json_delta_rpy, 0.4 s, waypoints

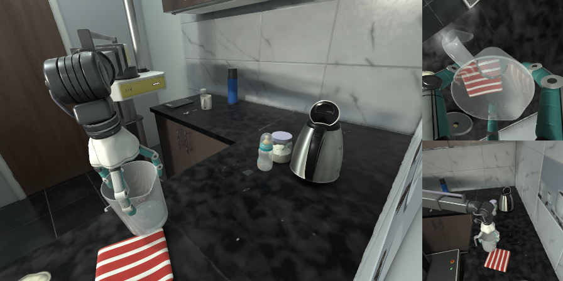R 717 -384 174, -3 14 -99, 93 38 2, 109, tips 0 -62 147, 54 31 147, -54 31 147. Camera 1092 -535 462, -59 67 -45, 77 64 -6

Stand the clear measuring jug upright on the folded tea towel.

{"arm": {"position": {"x": 28.8, "y": -62.5, "z": -2.3}, "rotation": {"roll": -7.8, "pitch": -2.0, "yaw": 5.8}, "grip": 0.66, "thumb": {"thumb_x": 0.0, "thumb_y": 21.2, "thumb_z": -0.5}, "index": {"index_x": -35.9, "index_y": -19.9, "index_z": -5.0}, "middle": {"middle_x": 36.7, "middle_y": -18.8, "middle_z": -4.2}}}
